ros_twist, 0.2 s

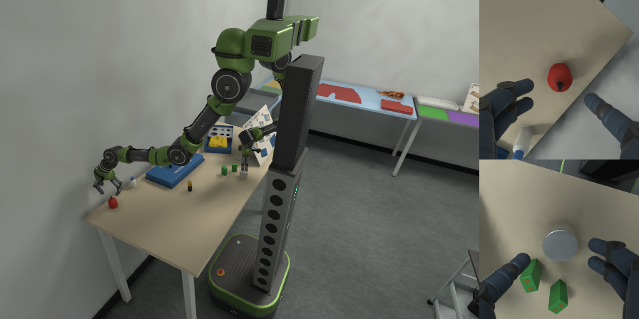R 173 -189 98, 0 0 -100, -34 94 0, 65, tips 0 -42 145, 12 41 146, -12 40 147. L 668 370 101, 0 0 -100, 86 50 0, 57, tips 0 38 145, 12 -37 147, -12 -37 147. Base. Camera -309 1025 1014, 33 -76 -56, -90 -43 6

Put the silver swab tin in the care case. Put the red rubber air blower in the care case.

right_twist: {linear: {x: 0.004, y: 0.005, z: -0.016}, angular: {x: 0.00, y: 0.00, z: 0.00}}
right_gripper: {position: 0.065}
right_thumb: {thumb_x: 0.000, thumb_y: 0.000, thumb_z: 0.000}
right_index: {index_x: 0.000, index_y: 0.000, index_z: 0.000}
right_middle: {middle_x: 0.000, middle_y: 0.000, middle_z: 0.000}
left_twist: {linear: {x: 0.004, y: -0.002, z: -0.023}, angular: {x: 0.00, y: 0.00, z: -0.04}}
left_gripper: {position: 0.058}
left_thumb: {thumb_x: 0.000, thumb_y: 0.000, thumb_z: 0.000}
left_index: {index_x: 0.000, index_y: 0.000, index_z: 0.000}
left_middle: {middle_x: 0.000, middle_y: 0.000, middle_z: 0.000}
cmd_vel: {linear: {x: 0.000, y: 0.000}, angular: {z: 0.00}}
